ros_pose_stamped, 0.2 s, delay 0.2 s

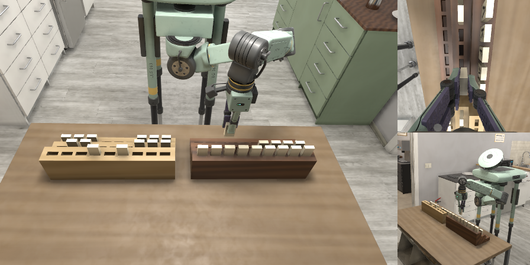R 600 136 181, 0 0 -100, 100 0 0, 11. Base. Camera 1135 -19 742, -67 8 -74, 4 100 7
pose: {position: {x: 0.6000, y: 0.1356, z: 0.1814}, orientation: {x: 0.706, y: 0.708, z: 0.000, w: 0.001}}
gripper: {position: 0.0112}
base: {forward: 0.0000, left: 0.0000, turn_left: 0.000}

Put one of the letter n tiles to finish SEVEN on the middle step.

pose: {position: {x: 0.5932, y: 0.2112, z: 0.1394}, orientation: {x: 0.706, y: 0.708, z: 0.001, w: -0.001}}
gripper: {position: 0.0004}
base: {forward: -0.0001, left: -0.0001, turn_left: 0.000}
